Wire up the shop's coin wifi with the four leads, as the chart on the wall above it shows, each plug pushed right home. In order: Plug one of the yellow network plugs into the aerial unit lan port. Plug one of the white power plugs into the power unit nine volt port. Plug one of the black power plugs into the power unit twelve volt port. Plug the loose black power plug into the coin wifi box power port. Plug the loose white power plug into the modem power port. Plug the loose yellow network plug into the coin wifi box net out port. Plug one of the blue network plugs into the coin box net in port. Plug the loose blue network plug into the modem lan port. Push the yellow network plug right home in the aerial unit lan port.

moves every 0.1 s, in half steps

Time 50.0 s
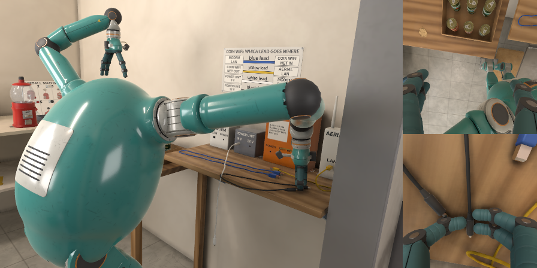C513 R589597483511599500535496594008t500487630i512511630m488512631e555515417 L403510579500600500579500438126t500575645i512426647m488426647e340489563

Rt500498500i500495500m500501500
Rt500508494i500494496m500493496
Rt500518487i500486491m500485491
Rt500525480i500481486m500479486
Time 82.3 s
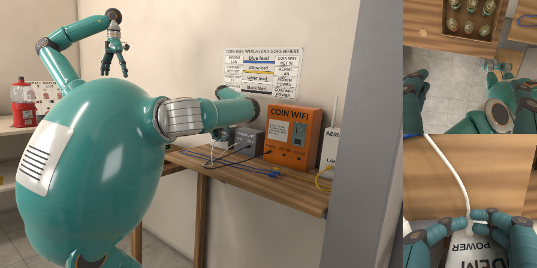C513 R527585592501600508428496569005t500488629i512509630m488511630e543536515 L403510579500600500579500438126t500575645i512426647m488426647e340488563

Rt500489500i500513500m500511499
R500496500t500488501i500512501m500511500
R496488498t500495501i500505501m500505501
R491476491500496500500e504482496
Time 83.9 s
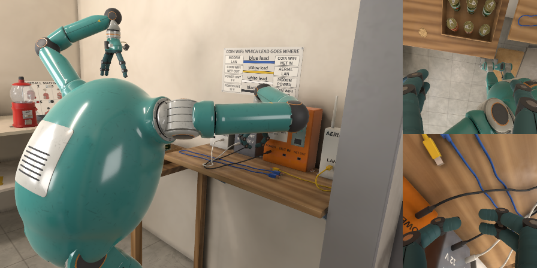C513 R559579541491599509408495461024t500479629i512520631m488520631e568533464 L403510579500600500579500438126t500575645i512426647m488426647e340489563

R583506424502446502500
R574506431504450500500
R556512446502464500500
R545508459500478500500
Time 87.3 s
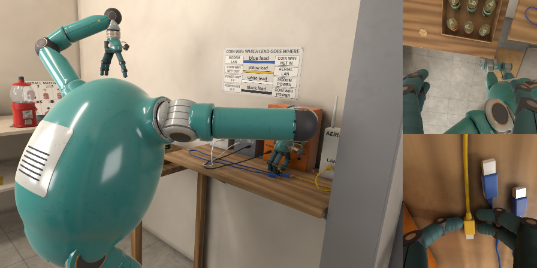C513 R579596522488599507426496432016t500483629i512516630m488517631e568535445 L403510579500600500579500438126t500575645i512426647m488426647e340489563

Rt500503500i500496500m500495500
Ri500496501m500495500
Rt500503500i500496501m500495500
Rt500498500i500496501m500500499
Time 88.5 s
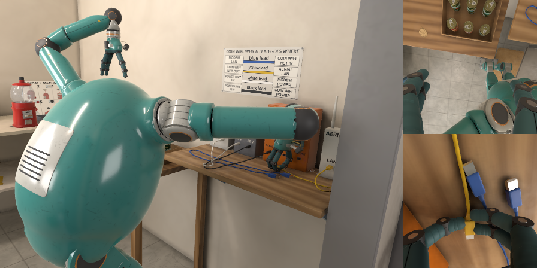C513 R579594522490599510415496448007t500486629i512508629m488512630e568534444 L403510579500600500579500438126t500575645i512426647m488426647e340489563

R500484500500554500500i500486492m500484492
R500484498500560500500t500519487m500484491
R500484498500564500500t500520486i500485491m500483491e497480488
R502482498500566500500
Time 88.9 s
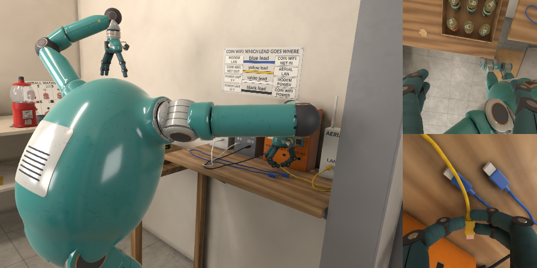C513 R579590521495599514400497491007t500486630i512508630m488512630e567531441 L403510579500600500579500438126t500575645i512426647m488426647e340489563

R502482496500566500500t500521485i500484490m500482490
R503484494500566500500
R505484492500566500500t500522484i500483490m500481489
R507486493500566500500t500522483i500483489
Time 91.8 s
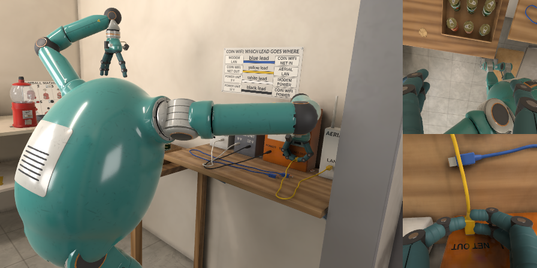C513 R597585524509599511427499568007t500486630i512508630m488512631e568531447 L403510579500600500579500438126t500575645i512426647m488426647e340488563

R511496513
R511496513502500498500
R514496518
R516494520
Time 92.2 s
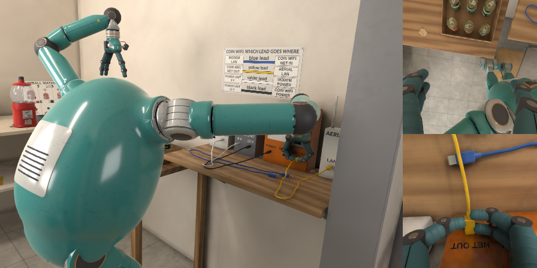C513 R597585525509599511427499569007t500486630i512508630m488512631e568531448 L403510578500600500579500438126t500575645i512426647m488426647e340488563

hold
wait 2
R507498509t500523482i500482488m500480488
R500500500t500512491i500493495m500490494
R500500500t500498498i500507500m500503499
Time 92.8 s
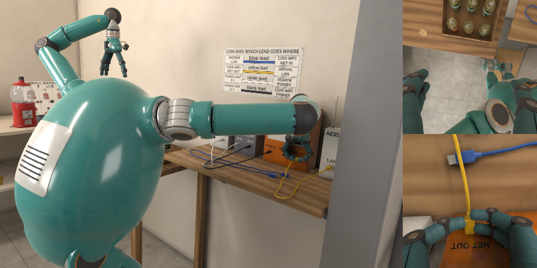C513 R597585525510599512427499568007t500486630i512508630m488512631e568531447 L403510579500600500579500438126t500575645i512426647m488426647e340488563

Rt500493500i500512501m500508500
R500498502t500492500i500513501m500509500
R498496502t500493501i500512501m500508501
R496486496t500497500i500504500m500503500
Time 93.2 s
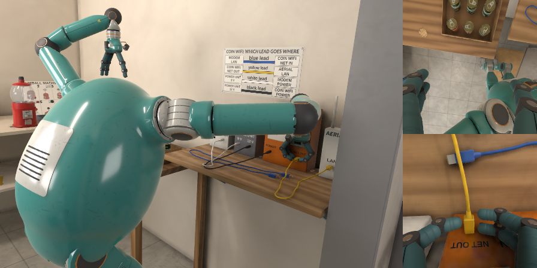C513 R597585525510599512427499568024t500479630i512520631m488520631e568531447 L403510579500600500579500438126t500575645i512426647m488426647e340488563

R493476491500506500500t500500499
R487474487500526500500t500501500i500498500m500499500
R482480482500548502500t500501500
R478486478500562502500
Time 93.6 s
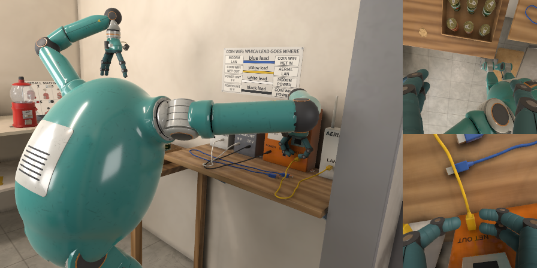C513 R595580522511599510441498581025t500479629i512521631m488520631e567528444 L403510579500600500579500438126t500575645i512426647m488426647e340488563

R476490477502568500500
R475494475502570500500
R475498475500572502500
R475498473500572502500e495486487
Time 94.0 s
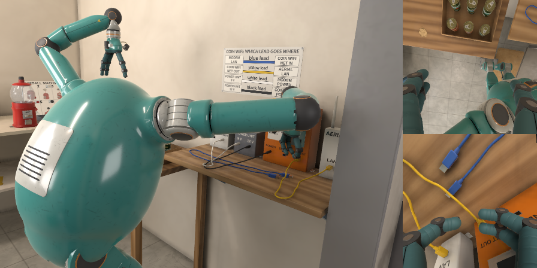C513 R589578516515599505490497599024t500479629i512520631m488520631e566526441 L403510579500600500579500438126t500575645i512426647m488426647e340488563

R475500475502572502500
R476502475502568500500
R480504478500562500500
R484506482500552500500
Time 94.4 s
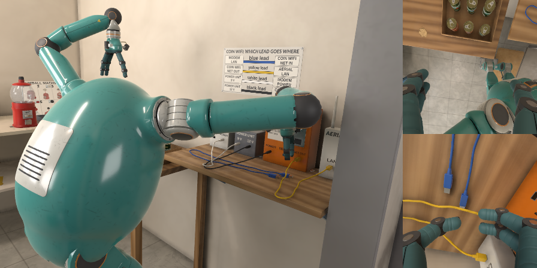C513 R584579511515599498540496592024t500479629i512520631m488520631e566524438 L403510579500600500579500438126t500575645i512426647m488426647e340488563

R489510489500540500500
R496512496500526500500
R502514500500514500500
hold
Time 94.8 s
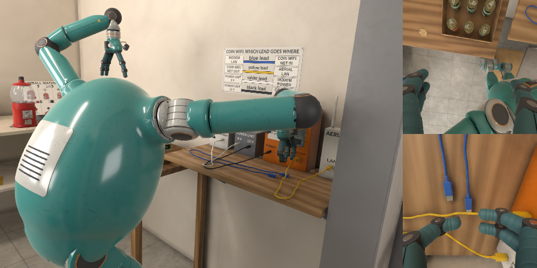C513 R583581509514599495558495581024t500479629i512520631m488520631e566525438 L403510579500600500579500438126t500575645i512426647m488426647e340488563

R502504500
hold
hold
R498504504500494502500
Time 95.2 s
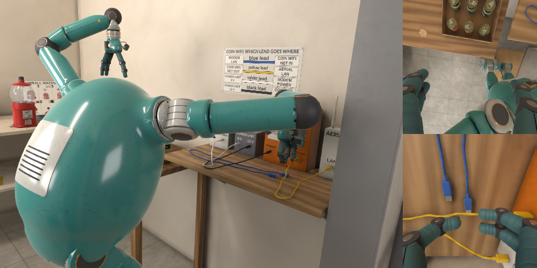C513 R583582509514599495559495581024t500479629i512520631m488520631e566525438 L403510579500600500579500438126t500575645i512426647m488426647e340488563

R495508506498486504500
R491514507495474506500
R487520509493462507500
R487524509491456509500
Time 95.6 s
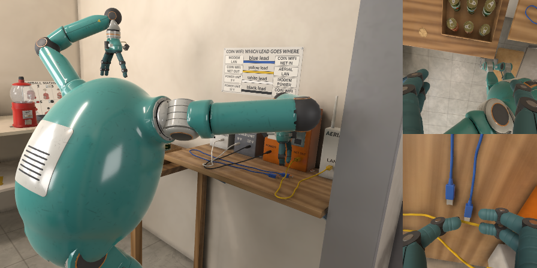C513 R581585511511599494539501592024t500479629i512520631m488520631e566527440 L403510579500600500579500438126t500575645i512426647m488426647e340488563

R487524509491456507500
R489526509491462505500
R489526507493472505500
R491530505496484504500e503506512
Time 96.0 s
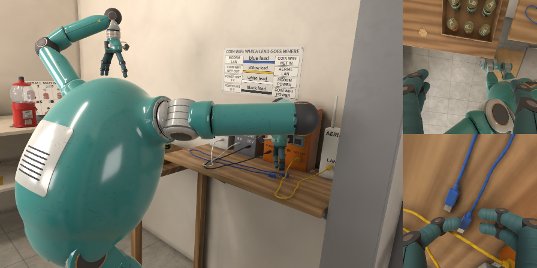C513 R579590513509599491516508598024t500479629i512520631m488520631e567531444 L403510579500600500579500438126t500575645i512426647m488426647e340488563

R496530504
R498524504
R498516502
R500508500
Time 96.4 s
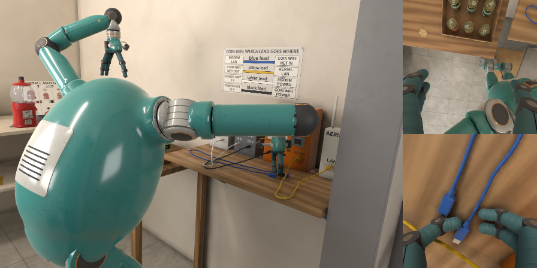C513 R578596513509599490513509599024t500479629i512520631m488520631e568532445 L403510579500600500579500438126t500575645i512426647m488426647e340488563

hold
hold
Rt500504500i500495500m500495500
hold
Rt500504500i500495500m500495500
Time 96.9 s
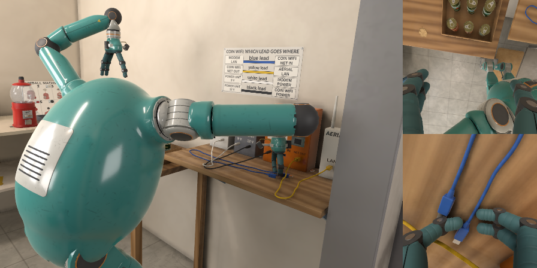C513 R578596513509599490514509599017t500482630i512516631m488517631e568532445 L403510579500600500579500438126t500575645i512426647m488426647e340488563

Rt500503500i500495500m500495500
Rt500503500i500495500m500495500
Rt500503500i500495500m500495500
Rt500504500i500495500m500495500
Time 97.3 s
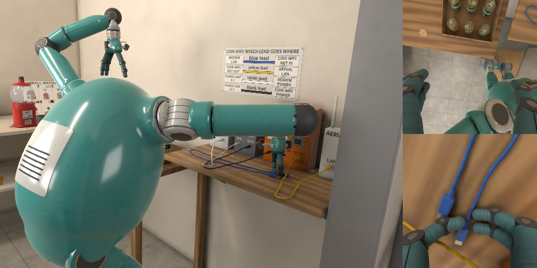C513 R578596513509599490514509599009t500485630i512511631m488511631e568532445 L403510579500600500579500438126t500575645i512426647m488426647e340488563

Rt500504500i500495500m500495500
Rt500504500i500495500m500495500
Rt500499500i500494500m500495500
Ri500494500m500497500
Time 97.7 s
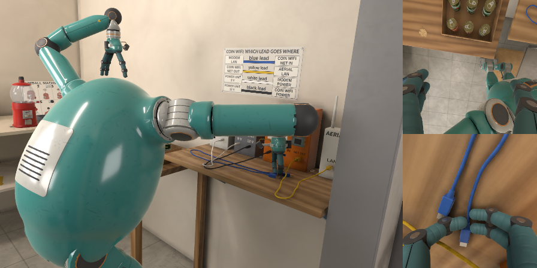C513 R578596513509599490514509599003t500487630i512507632m488507631e568532445 L403510579500600500579500438126t500575645i512426647m488426647e340488563

Ri500494499m500500499
Rt500502499i500498499m500499499
Rt500505498i500498498m500497499
Rm500496499
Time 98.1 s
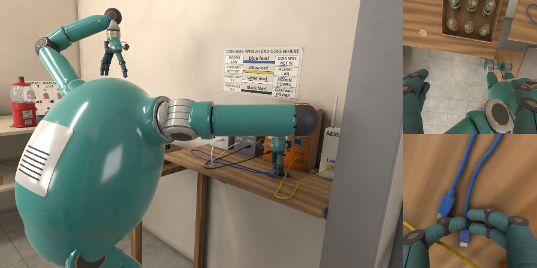C513 R578596513509599490514509599002t500486630i512505632m488506631e568532445 L403510579500600500579500438126t500575645i512426647m488426647e340488563

Rt500505498
Ri500497498
hold
Rm500496498
Rt500505498
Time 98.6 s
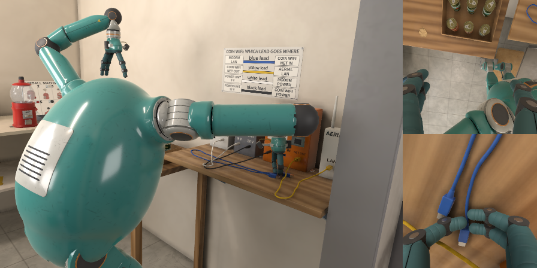C513 R578596513509599490514509599001t500487630i512505631m488506631e568532445 L403510579500600500579500438126t500575645i512426647m488426647e340488563

hold
Ri500496498
Rt500505497
Rm500495498
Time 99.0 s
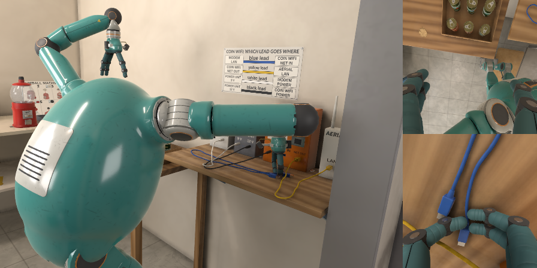C513 R578596513509599490514509599001t500488630i512505631m488506631e568532445 L403510579500600500579500438126t500575645i512426647m488426647e340488563

R498498504502502498500
R495494510504508498500
R490492519509520495500m500495497
R485496531515534492500t500506497i500495497
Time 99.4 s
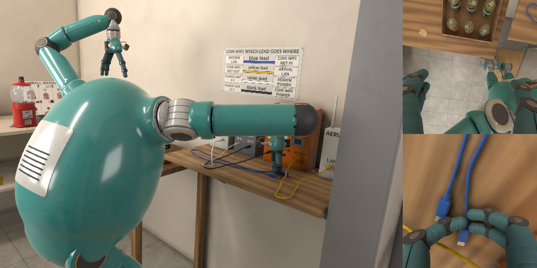C513 R577595515510599493521505598000t500488630i512504631m488506632e568532445 L403510579500600500579500438126t500575645i512426647m488426647e340488563

R482502532515532492500
R487506523509522495500m500495497
R493506513504512496500
hold
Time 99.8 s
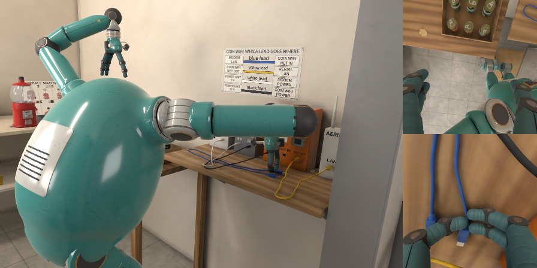C513 R574596521514599499538496592000t500488630i512504631m488505631e568533447 L403510579500600500579500438126t500575645i512426647m488426647e340488563

R500500500m500494497
Rt500506496i500495497
hold
hold
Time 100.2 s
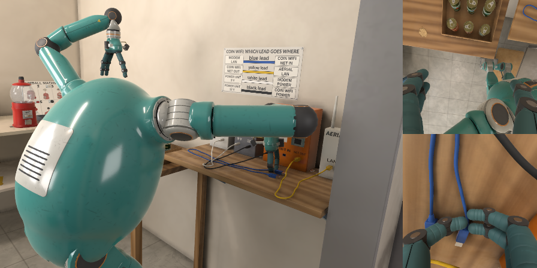C513 R574596521514599499538496592000t500488630i512504631m488505631e568533447 L403510579500600500579500438126t500575645i512426647m488426647e340488563

Rt500504497i500498498m500498498
Rt500498499i500506499m500506499
Rt500492500i500514500m500513500
Rt500491501i500515500m500514500
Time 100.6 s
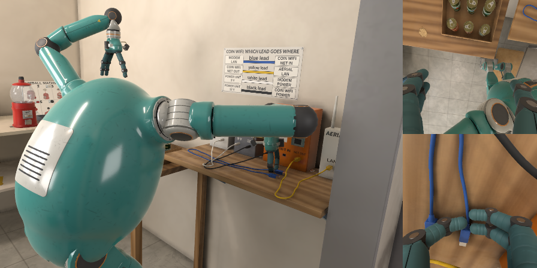C513 R574596521514599499538496592006t500486629i512509630m488509630e568533447 L403510579500600500579500438126t500575645i512426647m488426647e340488563

Rt500492500i500512500m500512500
Rt500496500i500506500m500506500
hold
hold
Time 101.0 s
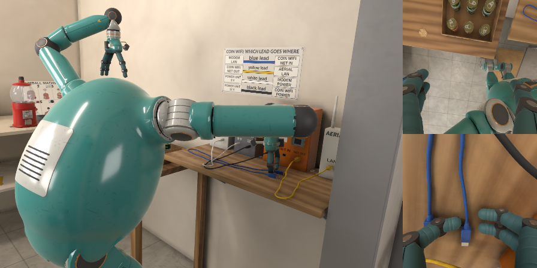C513 R574596521514599499538496592024t500479630i512520631m488520631e568533447 L403510579500600500579500438126t500575645i512426647m488426647e340488563

hold
hold
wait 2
R505500494500514500500
R511500487500534500500
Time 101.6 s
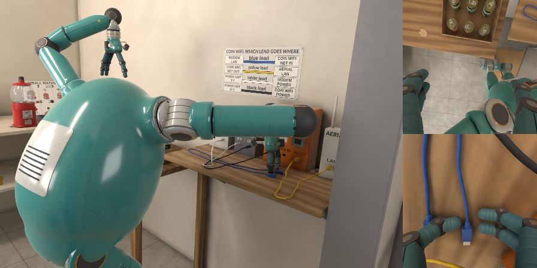C513 R575596520514599498542496591024t500479630i512520631m488520631e568533447 L403510579500600500579500438126t500575645i512426647m488426647e340488563

R518502482500546500500
R518506480500548500500
R512506485500534500500
R505502494
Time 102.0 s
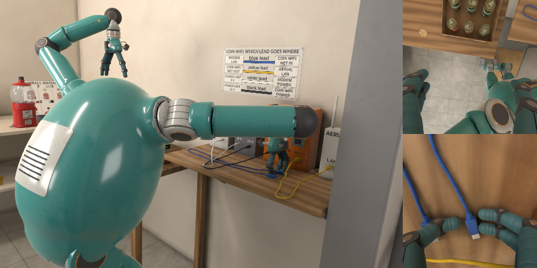C513 R578596517513599494569496572024t500479630i512520630m488520631e568533446 L403510579500600500579500438126t500575645i512426647m488426647e340488563

hold
hold
R500502500500486500500
R502502502500474500500
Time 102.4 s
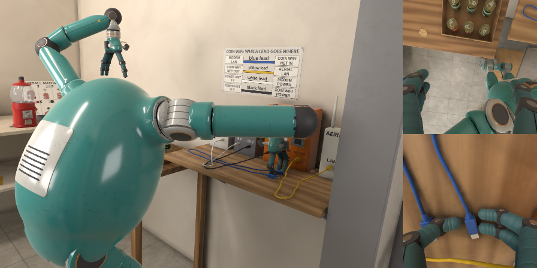C513 R578596517513599495564496577024t500479630i512520630m488520631e568533445 L403510579500600500579500438126t500575645i512426647m488426647e340488563

R502502502500470500500
R500500502500472500500t500501500
R500500502500482500500
hold
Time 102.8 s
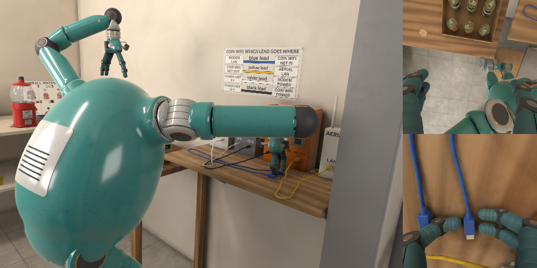C513 R578596517514599497550496586024t500479630i512520630m488520631e568533444 L403510579500600500579500438126t500575645i512426647m488426647e340488563

hold
R500502500t500504500i500496500m500496500
Rt500505500i500495500m500495500
Rm500495500
R500502498t500503500i500495501m500495500
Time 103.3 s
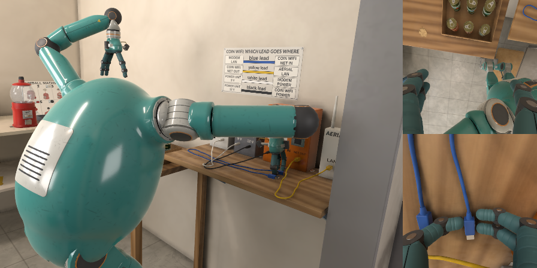C513 R578596517514599497550495586015t500483630i512516630m488516631e568533444 L403510579500600500579500438126t500575645i512426647m488426647e340488563

Rt500503500i500496501m500495500
Ri500496501m500495500
Rt500498500i500495501m500500499
Ri500495500m500501499
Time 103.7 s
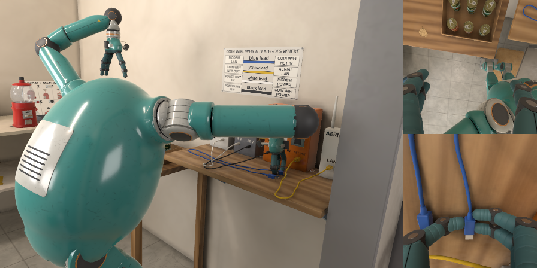C513 R578596517514599497550495586011t500485630i512512631m488513631e568533444 L403510579500600500579500438126t500575645i512426647m488426647e340488563

Rt500500499i500500501m500499499
R500502500500498500500t500511494i500495497m500491496
R500496500500496500500t500520487i500488492m500483491
R498488500500490500500t500524482i500482487m500479487
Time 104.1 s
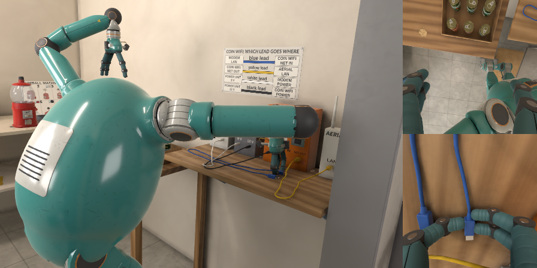C513 R578596517514599497549496587008t500486629i512509630m488512630e568533444 L403510579500600500579500438126t500575645i512426647m488426647e340488563

R494484503500478498500t500523482i500482488m500479487
R487482507500466498500t500523482
R489474507500452500500t500524482i500482489m500478487e499480494
R493468505500440500500t500524481
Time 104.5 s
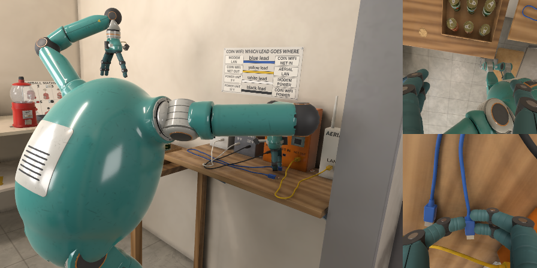C513 R576592518515599501526495596007t500486629i512508629m488512630e567530443 L403510579500600500579500438126t500575645i512426647m488426647e340489563

R495464510500434500500m500477486
R496466520500432500500
R501478528500430500500
R506490535502432500500
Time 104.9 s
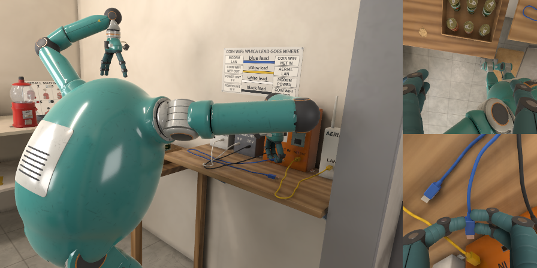C513 R576585521513599507482496598007t500487630i512508629m488512631e567528443 L403510579500600500579500438126t500575645i512426647m488426647e340489563

R512498536502436500500
R517502530500440500500
R518506524500450500500
R516506518502462498500
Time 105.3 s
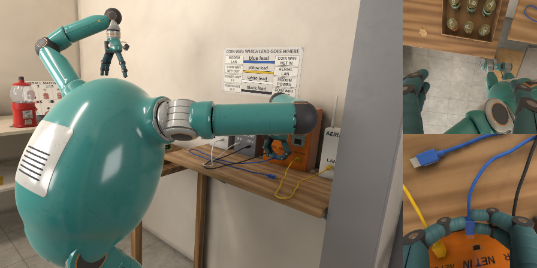C513 R579585529508599513437495577007t500487630i512508629m488512631e568531447 L403510579500600500579500438126t500575645i512426647m488426647e340489563

R513504513502476498500
R511502509500488500500
R507502507500494500500
hold
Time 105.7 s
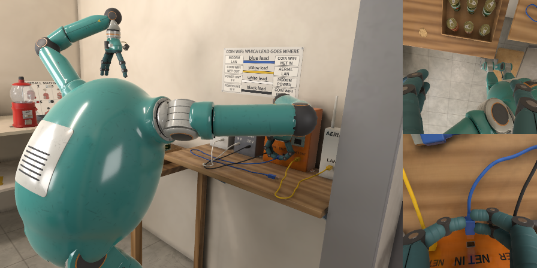C513 R581586531507599514427495568007t500487630i512508629m488512631e568532449 L403510579500600500579500438126t500575645i512426647m488426647e340489563

hold
hold
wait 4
R504498502498500500500
R508496505496500498500
